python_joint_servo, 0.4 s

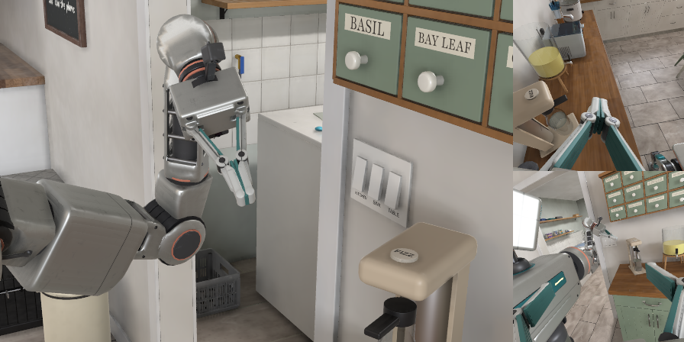R joints 60 25 -15 107 -80 99 -55, 391 -84 1385, -39 92 -7, 92 39 -2, 144. L joints -36 59 115 123 -129 144 -72, 236 603 1303, 80 -6 -60, -26 -93 -25, 0. Torso joints 341. Camera 1054 179 1644, -83 45 -32, 47 88 1
right.servo_j([1.043, 0.429, -0.268, 1.865, -1.392, 1.726, -0.965])
right.gripper.move(0.144)
left.servo_j([-0.627, 1.028, 2.001, 2.152, -2.253, 2.517, -1.258])
left.gripper.move(0.000)
torso.move(0.341)

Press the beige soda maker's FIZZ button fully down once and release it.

left.servo_j([-0.947, 1.098, 2.054, 2.112, -2.471, 2.394, -1.296])
